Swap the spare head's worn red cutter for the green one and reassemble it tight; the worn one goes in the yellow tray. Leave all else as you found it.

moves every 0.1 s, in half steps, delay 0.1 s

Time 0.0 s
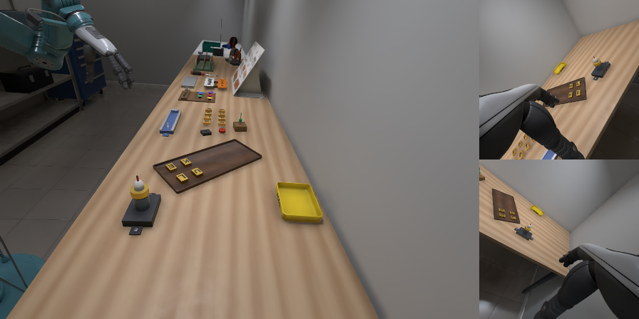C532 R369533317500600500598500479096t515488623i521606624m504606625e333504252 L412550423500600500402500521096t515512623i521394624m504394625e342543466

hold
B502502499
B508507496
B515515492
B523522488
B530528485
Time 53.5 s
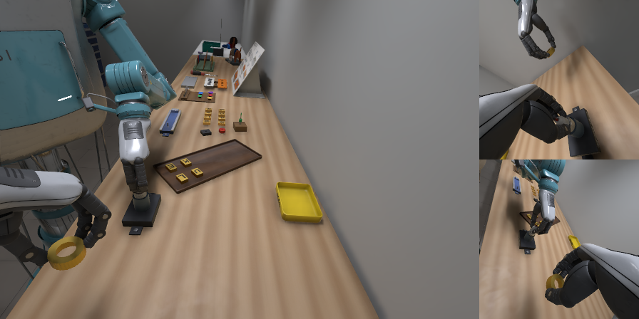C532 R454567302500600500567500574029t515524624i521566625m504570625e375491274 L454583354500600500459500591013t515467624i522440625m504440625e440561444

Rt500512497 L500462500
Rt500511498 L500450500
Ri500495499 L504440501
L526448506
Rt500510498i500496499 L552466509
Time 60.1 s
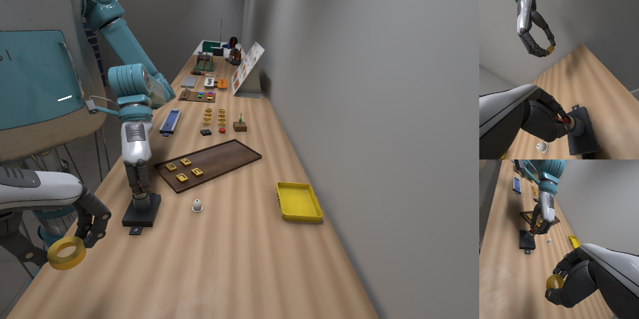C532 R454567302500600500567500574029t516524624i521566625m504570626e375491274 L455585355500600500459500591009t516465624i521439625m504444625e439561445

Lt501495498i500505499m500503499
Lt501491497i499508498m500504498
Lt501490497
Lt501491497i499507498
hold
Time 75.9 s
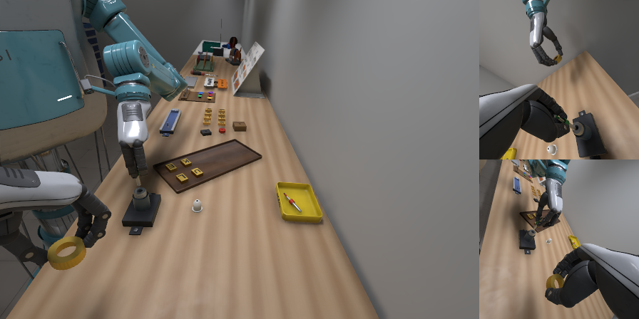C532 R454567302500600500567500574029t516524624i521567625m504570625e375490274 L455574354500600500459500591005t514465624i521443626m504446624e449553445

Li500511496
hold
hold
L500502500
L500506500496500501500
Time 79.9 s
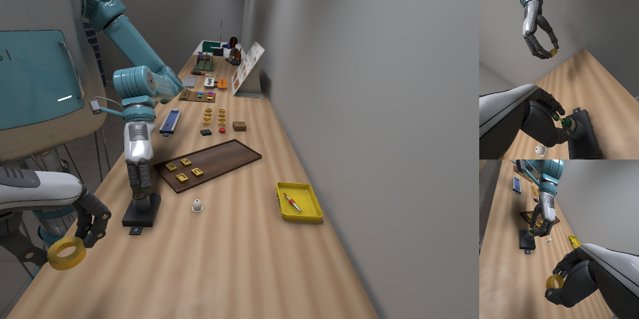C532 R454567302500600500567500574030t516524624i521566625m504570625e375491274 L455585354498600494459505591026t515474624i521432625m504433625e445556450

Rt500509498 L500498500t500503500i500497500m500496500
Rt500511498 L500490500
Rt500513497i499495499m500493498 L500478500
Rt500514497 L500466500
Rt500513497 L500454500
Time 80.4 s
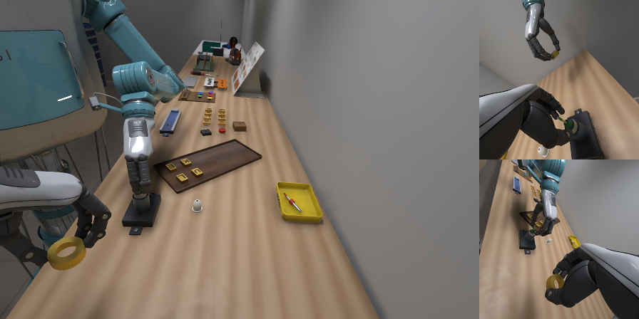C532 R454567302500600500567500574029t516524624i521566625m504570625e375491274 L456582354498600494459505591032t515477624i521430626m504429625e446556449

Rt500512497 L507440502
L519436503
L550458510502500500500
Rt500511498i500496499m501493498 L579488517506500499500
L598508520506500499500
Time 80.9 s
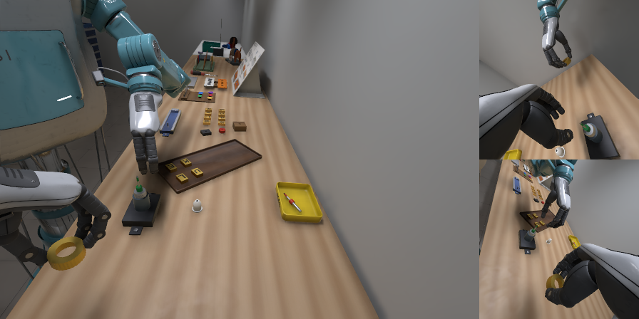C532 R454567302500600500567500574029t516524624i521567625m503570625e375490274 L463570355499600495459504591033t515477624i521429626m504429625e451551447

L603514521506500499500
Rt500510498 L594524519506500499500
L579534517
Rt499509498 L548554510501500498500
Ri500497499m501494498 L520568505
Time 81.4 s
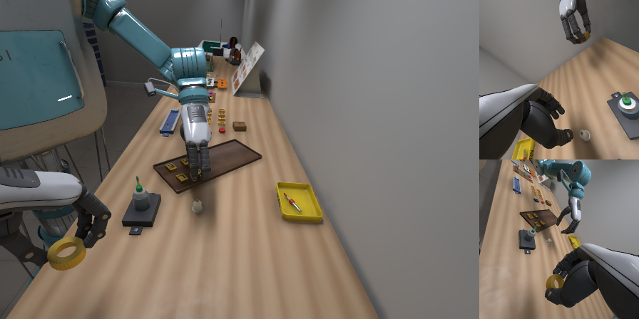C532 R454567302500600500567500574030t516524624i521566625m504570625e375490274 L486576360499600499459500591033t515477624i521429626m504429625e456545449

L502568501
Rt500509498 L500554500
Rt500511498m500493498 L500536500
Rt500512497i499496499 L500524500
Rt500513497i499495499 L500510500
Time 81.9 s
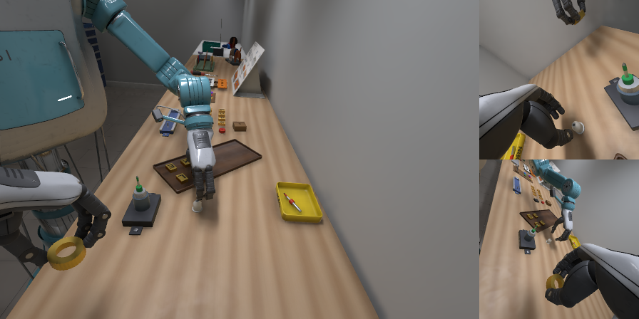C532 R454567302500600500567500574030t515524624i521566625m504570625e375491274 L487590361500600500459500591033t515477624i521429626m504429625e453549450

L500504500
hold
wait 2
Rt500511497i500496499 L496508499
L493516498
L491528498
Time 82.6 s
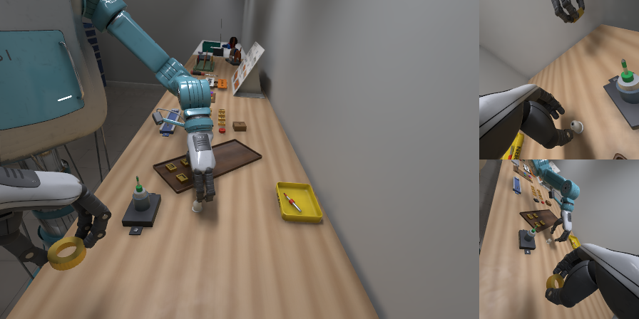C532 R454567302500600500567500574029t515524624i521567625m504570626e375491274 L487591361500600500459500591033t515477624i521429626m504429625e452550450

Rt501512497i500495499 L494536500
Rt501514497i500494499m501492497 L496536499
L500530498t500498500i500503500m500502500
L500524500t500492500i500509500m500508500
L500516500t500488500i500512500m500511500
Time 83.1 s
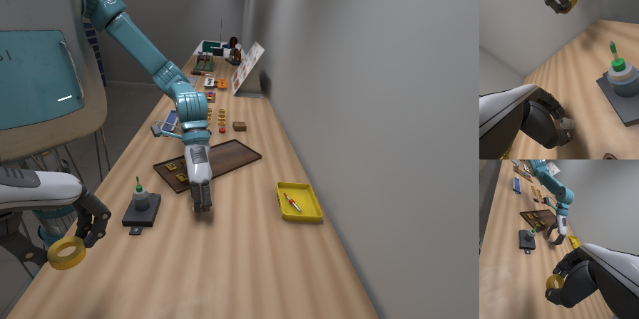C532 R454567302500600500567500574029t516524624i522566626m504570625e375491274 L486599360500600500459500591032t515477624i521430626m504429625e450553449

L500508502t500497500i500501499m500502500
Rt500512498i499495499 Lt500496499i500504499m500501500
Lt501493498i500505498m500501499
Li500507499
Rt500511497i499496499m500494498 Lt500495499i500504499
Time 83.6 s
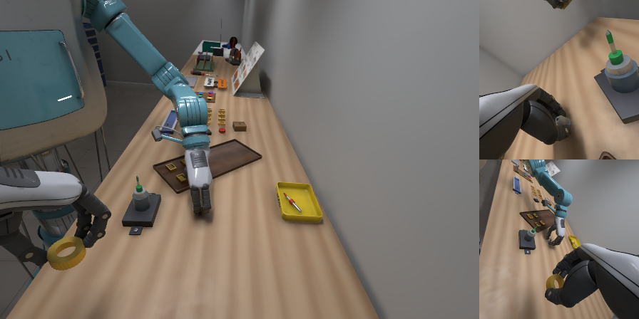C532 R454567302500600500567500574029t516524624i521566626m504570625e375491274 L486601360500600500459500591016t515468624i521438625m504436625e449553449

Rt500510498i500497499 Li499504499
Rt500508498i500498499m500495499 Li499505499
L500494500t501495499
Rt500509498m500494498 L500484500
Rt500511498i499496499 L498466499t501494498i500506498m500501500
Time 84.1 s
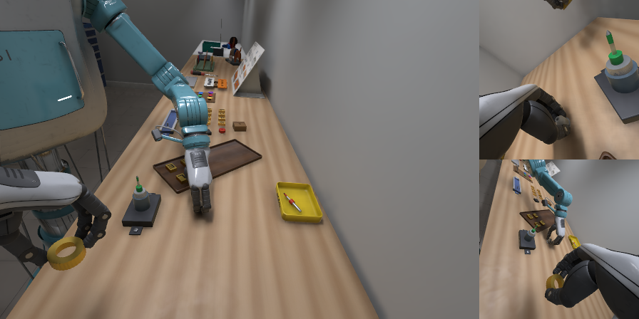C532 R454567302500600500567500574030t516524624i521567625m504570626e375491274 L486601360500600500459500591014t515467624i521439625m504438624e449553450

Rt500513497i499494499m501492497 L493446498t501493498m500502500
Rt500514497 L484426496
L476410496e523474500
Rt500513497 L469400493t502493498
L461400492t502492498i499506498
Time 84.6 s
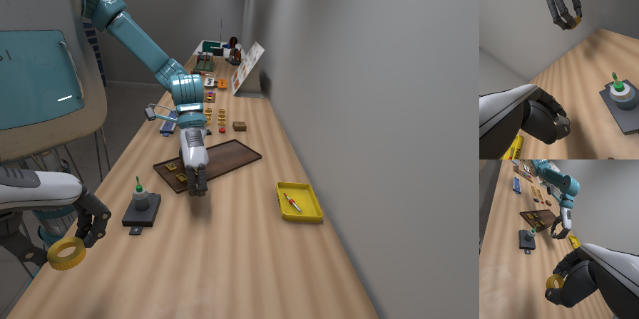C532 R454567302500600500567500574029t516524624i521566626m504570625e375490274 L483585360500600499459501591013t515467624i521440625m504439625e452549450

Rt500512497i500495499m500493498 L441418488t502491498i499507498
Rt500511498i500496499 L419444484t502490497m501502499
L409470482i500508497
Rt500510498 L411486482i500509497m500503499
Rm500494498 L430502485
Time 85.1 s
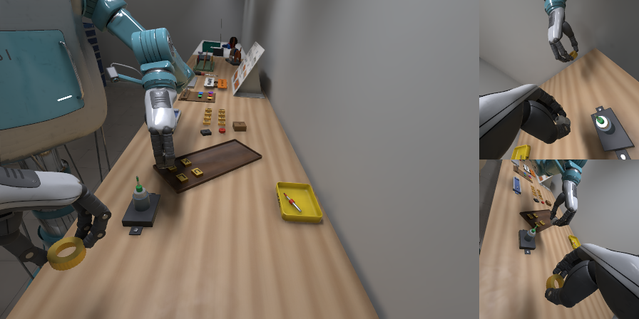C532 R454567302500600500567500574029t516524624i521566626m504570625e375490274 L466567356501600499459501591012t515466624i521439625m504439624e454547446

Rt500509498i500497499 L452516490
L472522495500500502500
L489522499t501494499i499506499m500501500
Rt500510498m501494498 L498516500
Rt500511497i499496499
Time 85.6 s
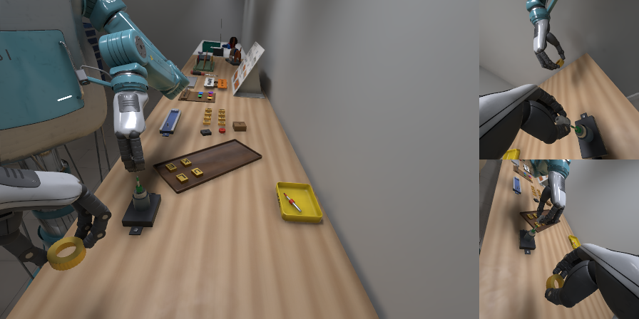C532 R454567302500600500567500574030t516524624i521566625m503570625e375490274 L454570354500600500459500591012t515467624i522440625m504439625e451551443

Rt500512497 L500502500t501493498i499506498
hold
Rt500513497i500494499m500493498
Rt500514497m500492498
Ri500493498
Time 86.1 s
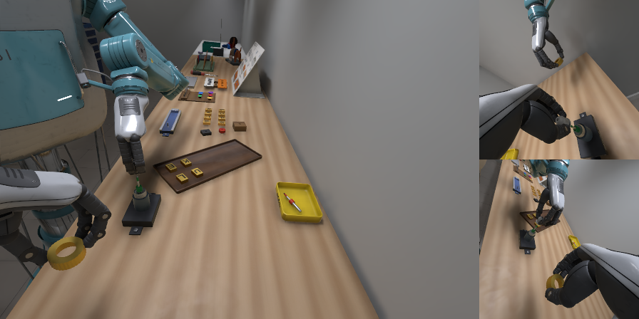C532 R454567302500600500567500574029t516524624i521566625m504570625e375490274 L454571354500600500459500591013t515467624i521440626m504439625e450551443

hold
Rt500512497i499495498
Rt500511497i499496499m501493497 L500502500
Rm501493498 L500504500498500500500
Rt500512497 L500508500496500501500
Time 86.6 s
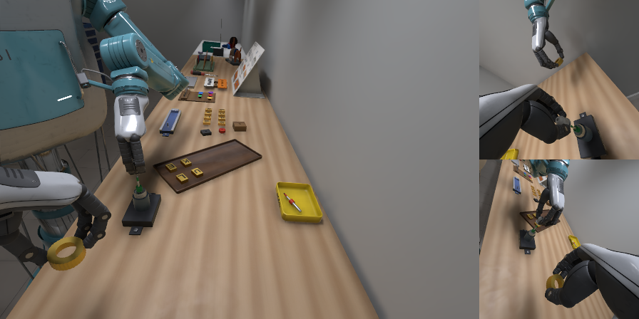C532 R454567302500600500567500574029t516524624i521566625m503570626e375490274 L454571354500600500459500591013t515467624i521440626m504439625e450551443

Rt500515497i500494499m501493498 L500510500494500501500
Rm501492497 L500512500494500501500
L500512500
Rt500513497 L500512500498500500500
Rt499512497i500495499m500493498 L500512500
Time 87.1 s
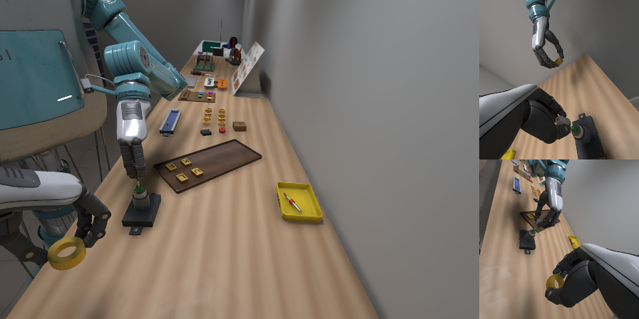C532 R454567302500600500567500574029t516524624i521566625m504570625e375490274 L454574354499600496459503591013t515467624i521440626m504439625e449553446

Rt499511498i500496499m500494498 L500512500
Rt499510498 L500512500
Rt500509498i499497499 L500512500
Rt500509498 L500510500
Rt500508498 L500510502
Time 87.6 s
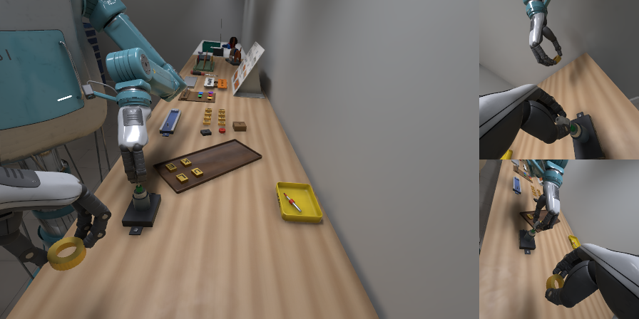C532 R454567302500600500567500574029t515524624i521566625m504570625e375490274 L454577354499600496459503591013t515467624i521440626m504439625e448554447

Rt500509498 L500512502
Rt500511498 L500512500
Rt501513497i500495499m500493498 L500512500
Rt501514497 L500512500
L500512500
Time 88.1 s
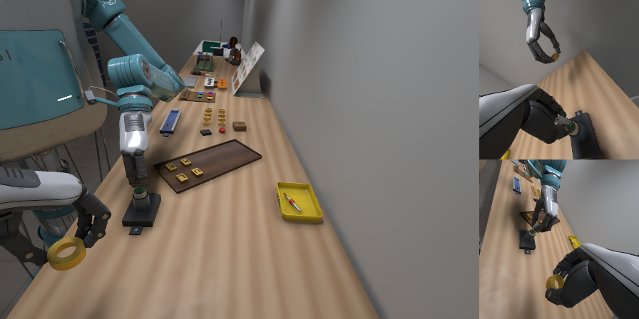C532 R454567302500600500567500574029t515524624i521566625m504570625e375490274 L454580354499600496459503591013t515467624i521440626m504439625e447555448

Rt500513497 L500510500
L500510500
Rt500511498i500496499 L500512500
Rt500510498 L500512500
L500510500
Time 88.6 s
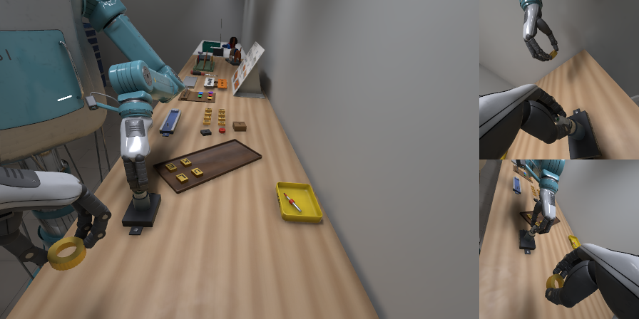C532 R454567302500600500567500574029t516524624i521566625m503570625e375490274 L454583354499600496459504591013t515467624i521440626m504439625e446556448

hold
Rt500510498i499497499
Rt500509498
Rm501494498
Rt500510498
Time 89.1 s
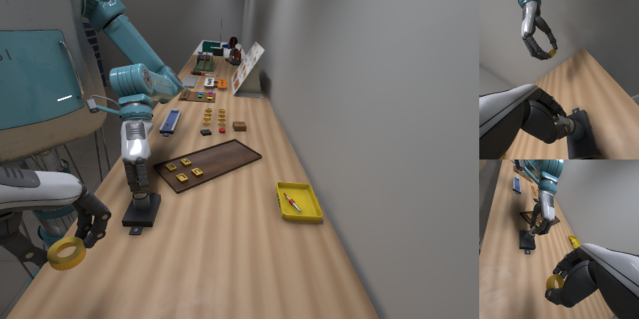C532 R454567302500600500567500574029t516524624i521566625m503570625e375490274 L454584354499600496459504591013t515467624i521440626m504439625e445556449

R500500506500496500500t500512497i500496499m501493497 Lt500497499i500503499
R500500515500486500500i500495499 Lt500499500i500501500m500501500
R500500525500474500500 Lt500501500i500499500m500499500
R502500532500466500500t500513497i500494499 Lt500501500i500498500m500498500
R503500536500462500500t500515497m500492498 L500494500t500502500i500497500m500497500
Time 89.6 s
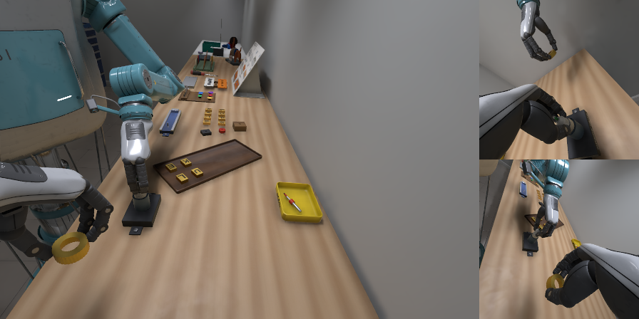C532 R454567305500600500560500580029t516524624i521566625m504570625e377492275 L454584354499600496459504591014t515469624i521439626m504439625e445556449

R502500539500460500500 L500484500t500503500i500497500m500496500
R502500539500460500500 L500470500t500509500i500491500m500491500
R500500539500462500500t500512497m501493498 L500458500t500507500
R499500537500462500500t500510497i499496499 L503444503
R501500537500460500500t500508498i499497499m501494498 L504434509
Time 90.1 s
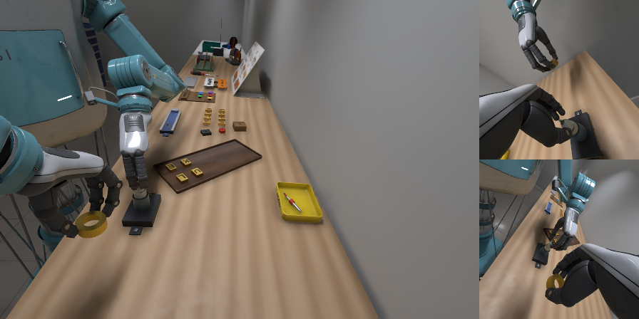C532 R454567314500600500529500596029t516525624i522566626m503571625e385495279 L454579354499600495459504591030t515476624i521431626m504431625e447555448

R502500539500460500500t500507498 L516438529500502500500
R502500539500462500500t500509498m500493498 L530460560502506500500
R502500539498462500500t500512498i500495499 L542478584502508500500t500505500i500496499m501495500e523474581
R502500539498460500500t500515497i500494499m500492498 L547490593502508500500t500511500i500490499m501490500
R502500539500460500500i500493498 L549492595502508500500t500513500i500488500m500488500
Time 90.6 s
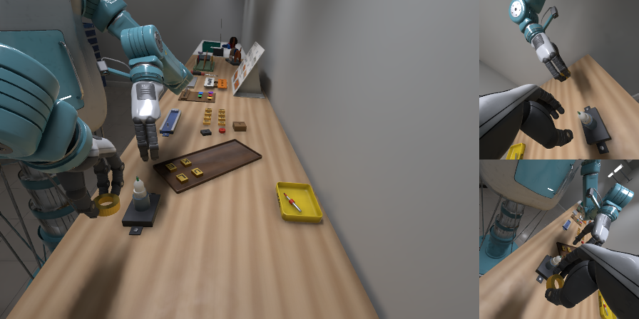C532 R454567324500600500494500600030t515524624i521566625m504570625e394497286 L460566365499600496462503592035t515478624i521428626m504428625e453549456

R499500537500462500500i499494498 L548494597504508499500
R499502537500462500500t500511498i499495499m501493498 L548494597504508499500
R500500539500460500500t500510498i500497500m501494498 L548494597502506500500
R502500539500460500500t500509498 L547494593502506500500
R502500539500462500500t500508498i500497499 L543494586502506500500
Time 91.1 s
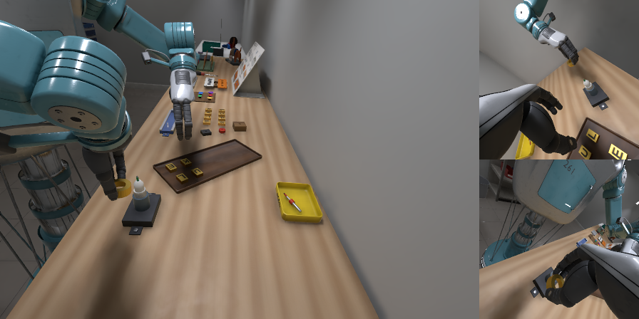C532 R454567334500600500459500591029t515524624i521566626m504570626e403499296 L472564390500600498469502595059t515490624i521416626m504416625e452540481

R501502537500462500500t500506498i499498499m500495498 L537496573502506501500
R501500537500462500500t500505499m500496499 L530496560502506501500
R502500539500460500500t500507499m500495499 L522498544502504500500
R500500539500460500500t500512498i500496499m501494498 L516498529
R500502539500460500500t501515496i500494498m501492497 L508500516
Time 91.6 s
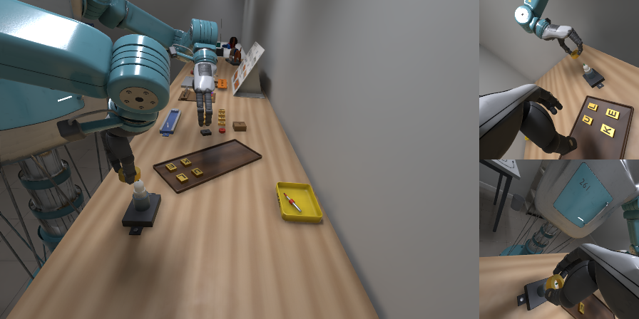C532 R455567344500600500430500571030t515523624i521566625m504570626e411501308 L481563408500600499474501596059t515490624i521416626m504416625e448532496

R501500537500462500500t500514497
R502506532498466500500t500512497i500495499m500493498
R500516525498474500500t500512497e512524540
R500524516500484500500e504530524
R500522506e501526510
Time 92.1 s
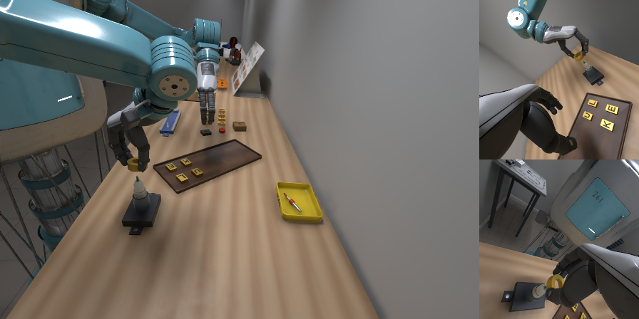C532 R455569353500600500411500545028t516525624i521565625m504570626e416504321 L482563411500600500474500596059t515490624i521416626m504416625e447531497

R500514502500498498500t500511497i499496499e499516502
R500508500t500510498e500512498
Ri500497499e500508498
hold
hold
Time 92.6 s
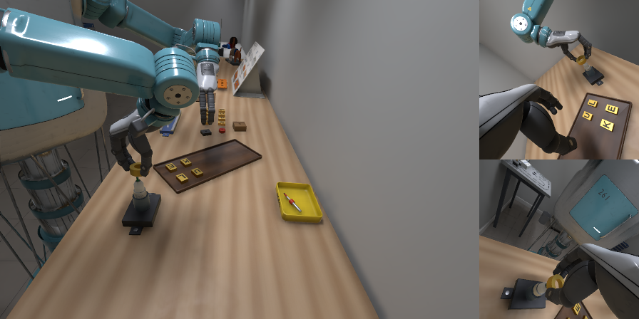C532 R455573354500600500409500542029t516524624i521566625m504570626e416509322 L482563410500600500474500596059t515490624i521416626m504416625e447531497

hold
hold
R500502498504500501500
R497504497512500499500e493516481
R494506493518500497500
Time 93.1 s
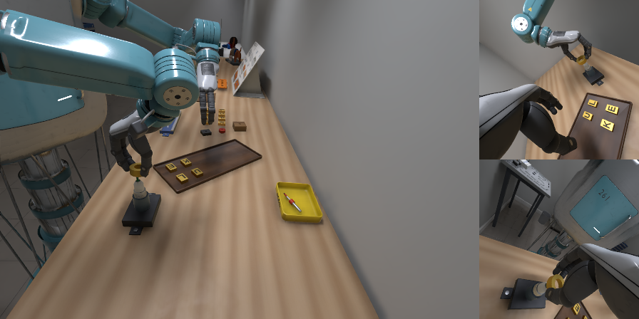C532 R455573354500600502409499542029t516524624i521565625m504570626e416509322 L482563410500600500474500596059t515490624i521416626m504416625e447530497

R494506491518500497500
R495506495514500498500
R498508499508500498500
R500512500
R500512500
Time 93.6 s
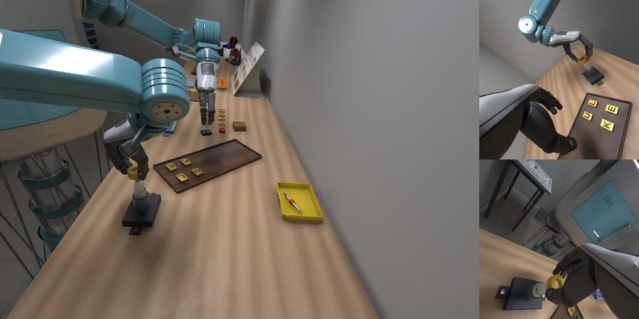C532 R454575353502599514409496542029t516524624i521565625m504570626e414512316 L482563410500600500474500596059t515490624i521416626m504416625e447531497

R500512500
R500510500
R500510500
R500510500
R500512500
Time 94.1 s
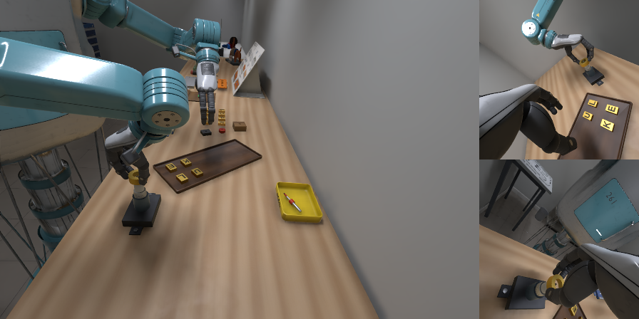C532 R454578353502599513409496542029t516524624i521565625m504570626e414514317 L482563410500600500474500596059t515490624i521416626m504416625e447531497

R500512500
R500510502
R500510502
R500510500
R500512498
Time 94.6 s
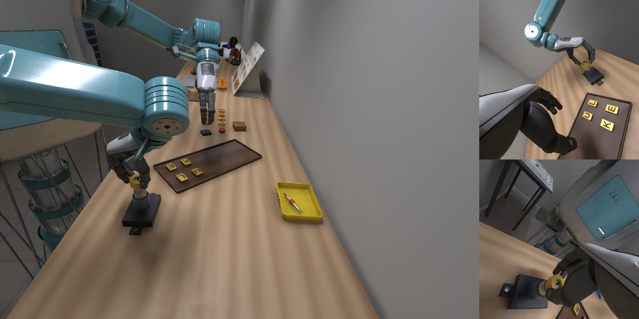C532 R454581353502599513409496542029t516524624i521565625m504570626e414516318 L482563410500600500474500596059t515490624i521416626m504416625e447531497

R500512500
R500512502
R500498502
hold
hold
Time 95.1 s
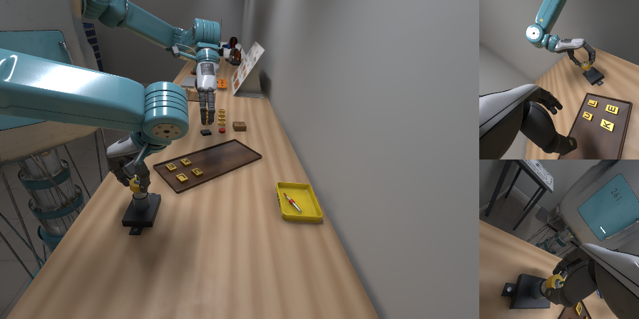C532 R454582353502599513409496542029t516524624i522565625m504570626e414517318 L482563410500600500474500596059t515490624i521416626m504416625e447531497

hold
hold
hold
R499492502t498512497m501493497
R499482502
R500476500
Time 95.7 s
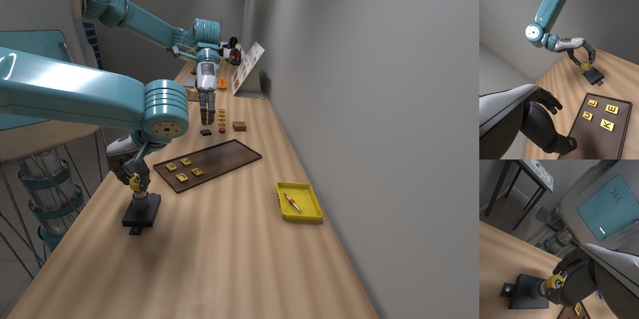C532 R454581353502599513409496542028t516524624i522565625m504570625e414516318 L482563410500600500474500596059t515490624i521416626m504416625e447531497

R500474500m500492497
R500474500t500513497i499496499m500491497
R500474500t501514497
R500478500i499495499
R500482500
